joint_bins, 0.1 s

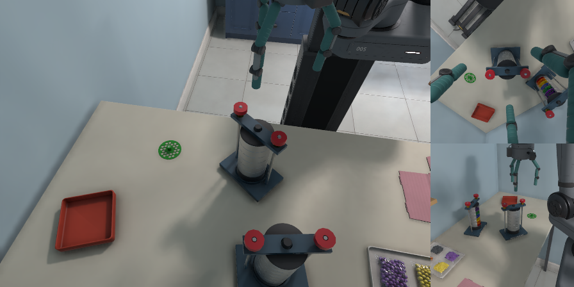R joints 37 -1 3 99 -28 93 -64, 417 -263 330, 0 0 -100, 0 100 0, 128. Torso joints 796. Base. Camera 844 -308 657, -58 -11 -81, -15 99 -2

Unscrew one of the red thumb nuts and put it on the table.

128 128 127 128 128 128 127 255 128 126 108 139
